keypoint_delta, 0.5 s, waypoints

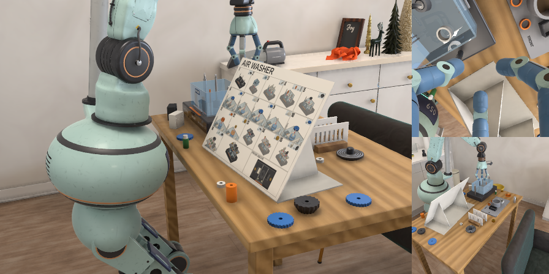R 116 266 1477, 1 100 -1, 76 -1 -65, 40, tips 0 -28 146, 24 14 146, -24 14 146. Base. Camera 496, -1 34 94, 100 4 0

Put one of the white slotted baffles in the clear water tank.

R637566385489500483509500516t500501500i500500500m499500500 B500500500
